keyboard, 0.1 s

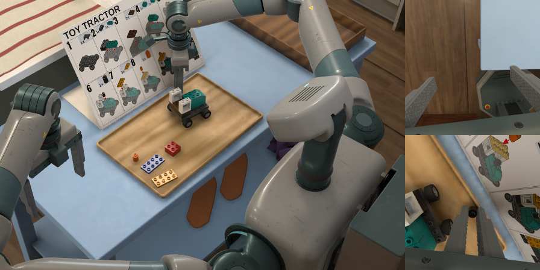R -30 1327 1402, 0 100 0, -10 0 99, 14. L -280 1110 841, 0 100 0, 61 0 79, 128. Camera 1358, 2 74 67, 100 -3 0

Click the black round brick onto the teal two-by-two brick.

R> r2 x14
